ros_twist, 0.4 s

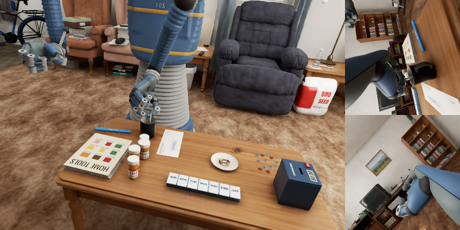R 769 -287 383, 59 80 -10, 80 -57 18, 20, tips 29 43 176, 31 107 178, 11 70 120, -18 65 107. L 611 99 131, 62 62 -47, -71 71 0, 0, tips 30 -60 176, 34 -85 179, 11 -72 101, -19 -69 90. Camera 1558 374 671, -87 -15 -47, -21 97 8

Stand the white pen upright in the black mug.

right_twist: {linear: {x: 0.000, y: 0.000, z: 0.000}, angular: {x: 0.00, y: 0.00, z: 0.00}}
right_gripper: {position: 0.020}
right_thumb: {thumb_x: 0.000, thumb_y: 0.000, thumb_z: 0.000}
right_index: {index_x: 0.000, index_y: 0.000, index_z: 0.000}
right_middle: {middle_x: 0.000, middle_y: 0.000, middle_z: 0.000}
right_ring: {ring_x: 0.000, ring_y: 0.000, ring_z: 0.000}
left_twist: {linear: {x: 0.000, y: 0.000, z: 0.000}, angular: {x: 0.00, y: 0.00, z: 0.00}}
left_gripper: {position: 0.005}
left_thumb: {thumb_x: 0.000, thumb_y: 0.028, thumb_z: 0.003}
left_index: {index_x: -0.004, index_y: -0.033, index_z: 0.001}
left_middle: {middle_x: 0.000, middle_y: 0.002, middle_z: 0.014}
left_ring: {ring_x: 0.000, ring_y: 0.003, ring_z: 0.014}
